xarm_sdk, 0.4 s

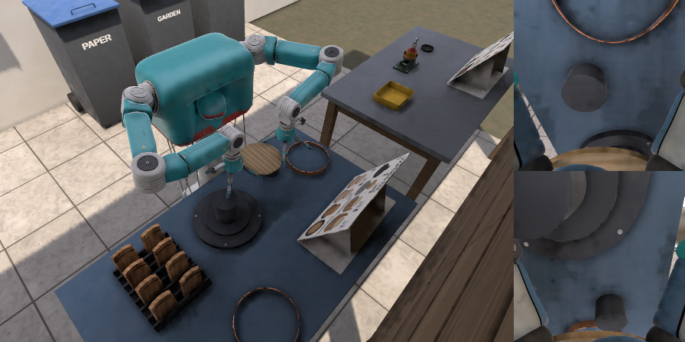R 352 -114 127, 1 -1 -100, -64 77 -1, 126, tips 0 -103 101, 102 0 102, 0 105 99, -105 0 99. L 372 142 129, 0 0 -100, 76 65 0, 126, tips 0 105 100, 104 0 100, 0 -104 100, -105 0 99. Base. Camera 972 -570 1067, -48 44 -76, 67 74 1
right.set_servo_cartesian([352.0, -113.9, 126.6, -179.5, 0.1, -139.9])
right.set_gripper_position(850)
right.move_thumb(0.0, -103.2, 101.0)
right.move_index(102.3, 0.0, 102.2)
right.move_middle(0.0, 104.8, 99.2)
right.move_ring(-104.8, 0.0, 99.2)
left.set_servo_cartesian([371.9, 141.7, 128.9, 179.9, -0.1, 130.6])
left.set_gripper_position(850)
left.move_thumb(0.0, 104.5, 99.5)
left.move_index(103.9, 0.0, 100.4)
left.move_middle(0.0, -104.3, 99.8)
left.move_ring(-104.7, 0.0, 99.3)
base.move(0.0, 0.0, 0.0)

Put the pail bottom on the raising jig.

right.set_servo_cartesian([373.5, -206.0, 128.3, -179.6, -0.4, -139.9])
right.move_thumb(0.0, -104.7, 98.8)
right.move_index(105.0, 0.0, 98.3)
right.move_middle(0.0, 110.7, 90.3)
right.move_ring(-108.4, 0.0, 93.8)
left.set_servo_cartesian([393.7, 41.0, 130.9, 179.7, 0.2, 130.6])
left.move_thumb(0.0, 104.5, 99.0)
left.move_index(105.2, 0.0, 99.1)
left.move_middle(0.0, -108.3, 94.8)
left.move_ring(-108.3, 0.0, 93.9)
base.move(-0.1, 0.0, 0.0)
